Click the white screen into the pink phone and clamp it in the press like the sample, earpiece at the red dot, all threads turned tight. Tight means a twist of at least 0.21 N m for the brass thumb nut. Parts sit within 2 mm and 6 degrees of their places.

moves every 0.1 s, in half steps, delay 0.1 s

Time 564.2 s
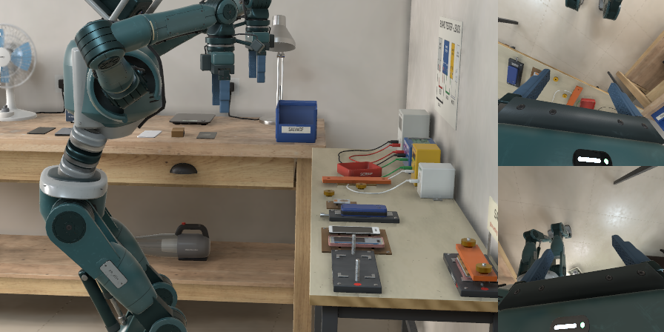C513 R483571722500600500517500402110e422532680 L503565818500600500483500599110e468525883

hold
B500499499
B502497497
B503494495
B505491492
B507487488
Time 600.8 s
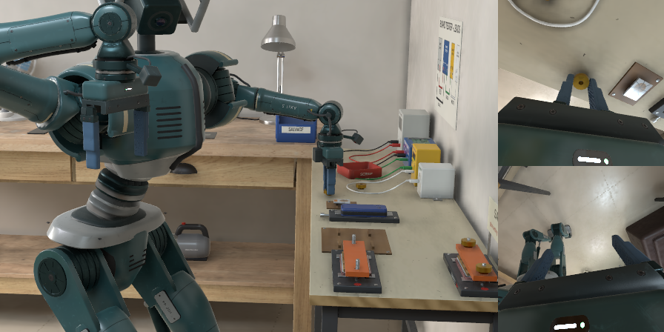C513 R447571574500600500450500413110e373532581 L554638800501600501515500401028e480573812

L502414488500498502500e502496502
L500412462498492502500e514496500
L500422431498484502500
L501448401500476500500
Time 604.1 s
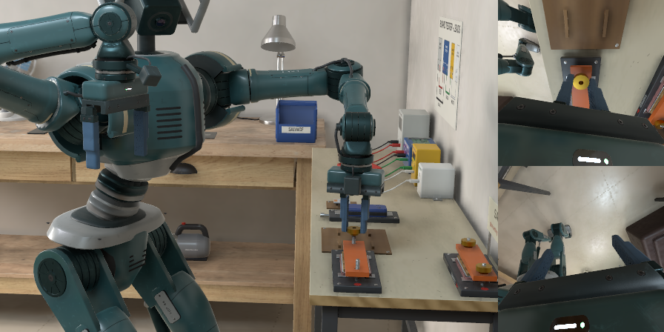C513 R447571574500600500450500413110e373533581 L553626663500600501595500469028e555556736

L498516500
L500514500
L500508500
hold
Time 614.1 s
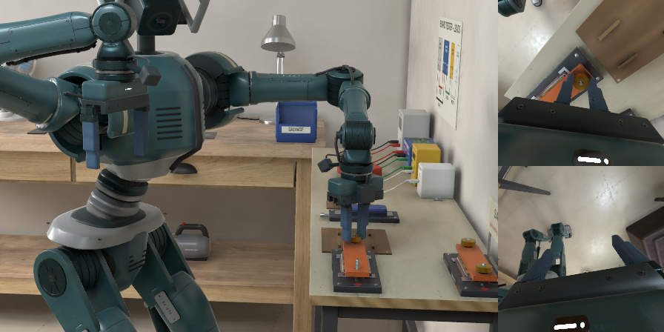C513 R447571574500600500450500413110e373533581 L553630663500600501595499531027e555559736

hold
hold
L500502500500500500500
hold
hold
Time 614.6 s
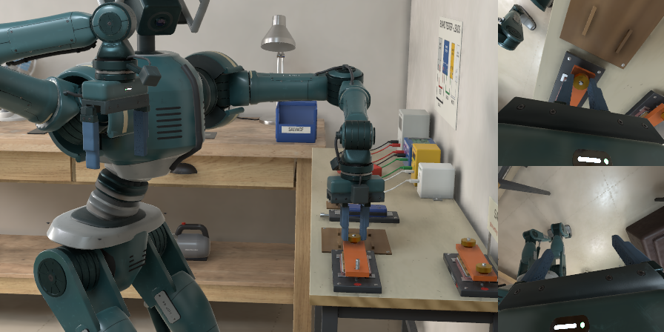C513 R447571574500600500450500413110e373533581 L553630663501600501599499512027e555559736

L500502500500452500510
L500502500500406500509
L500500500500390500500e500496498
L500498498500390498500
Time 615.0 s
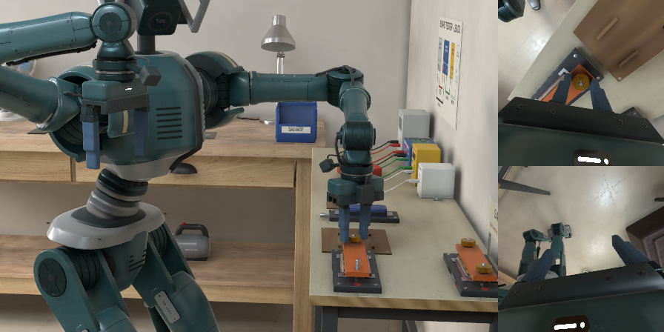C513 R447571574500600500450500413110e373533581 L553630663500600501584499554036e555560736

L500498498500390498500
L500500500500390500500
L500500502500390500500
L500500500500390498500e500492498
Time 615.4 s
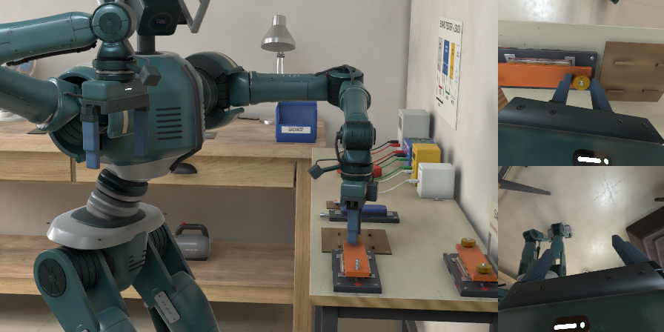C513 R447571574500600500450500413110e373533581 L553630663500600501516499599036e555559736

L500500500500390498500
L500500500500390498500
L500502502500390500500
L500500500500390500500
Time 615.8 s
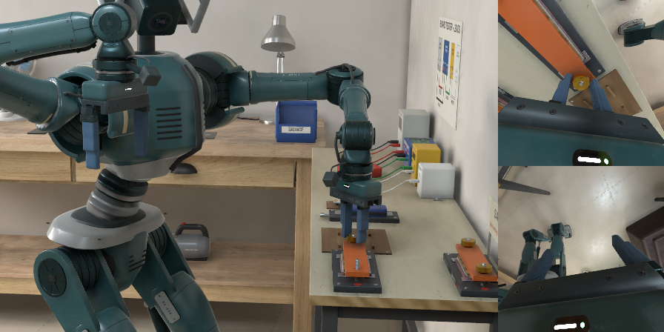C513 R447571574500600500450500413110e373533581 L553630663500600501438500578036e555559736

L500500500500390498500
L500500500500390498500
L500500500500390498500e500494498
L500500500500390498500
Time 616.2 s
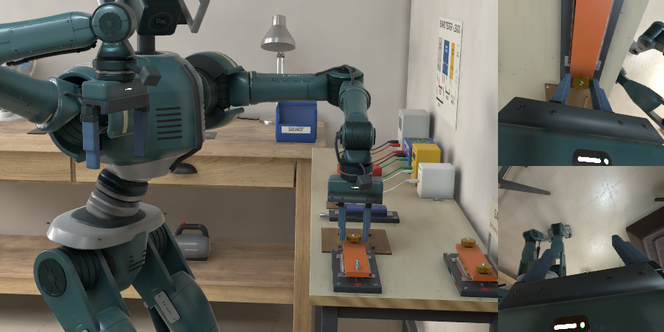C513 R447571574500600500450500413110e373533581 L553630663500600501400500506036e555559736

L500500498500390500500
L500500500500390500500
L500500500500390498500
L500500500500388498500e500492498
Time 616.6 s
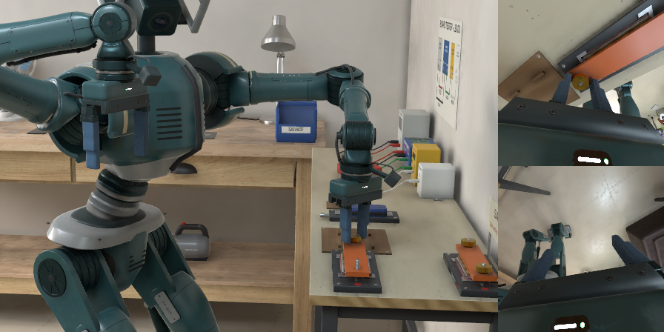C513 R447571574500600500450500413110e373533581 L553630663500600501428501430036e555559736

L500500500500388500500
L500500500500390500500
L500500500500390498500
L500500500500390498500
